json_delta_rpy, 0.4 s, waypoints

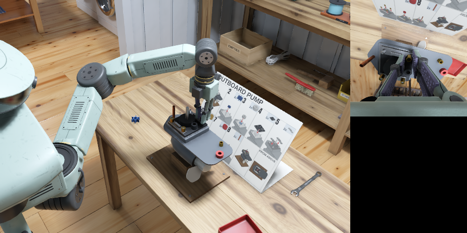R 758 32 261, 0 0 -100, 22 -97 0, 19. Base. Camera 112 -639 1008, 48 61 -63, 79 -61 0

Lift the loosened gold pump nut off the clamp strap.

{"arm": {"position": {"x": 0.5, "y": -0.9, "z": -0.1}, "rotation": {"roll": -0.1, "pitch": 0.0, "yaw": -25.6}, "grip": 0.07}, "base": {"forward": 0.0, "left": 0.2, "turn_left": 0.0}}
